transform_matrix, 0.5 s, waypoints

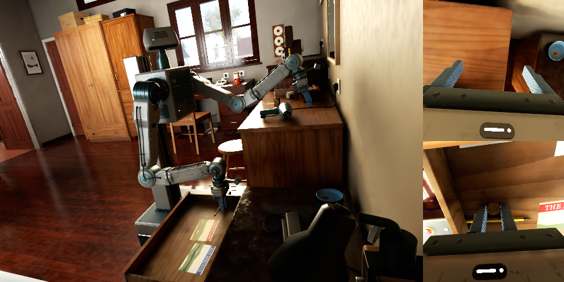R 389 -299 13, -1 0 -100, -1 -100 0, 24. L 788 42 411, 29 0 -96, 0 -100 0, 110. Camera 789 -1286 678, -36 88 -30, 93 33 -16
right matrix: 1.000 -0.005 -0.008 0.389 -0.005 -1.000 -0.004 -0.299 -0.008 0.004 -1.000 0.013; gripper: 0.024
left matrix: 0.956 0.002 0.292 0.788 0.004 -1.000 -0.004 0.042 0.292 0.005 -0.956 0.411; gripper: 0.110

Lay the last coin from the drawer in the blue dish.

right matrix: 1.000 -0.017 0.004 0.435 -0.017 -1.000 -0.006 -0.300 0.004 0.006 -1.000 0.096; gripper: 0.000
left matrix: 0.956 0.002 0.292 0.788 0.003 -1.000 -0.004 0.041 0.292 0.004 -0.956 0.411
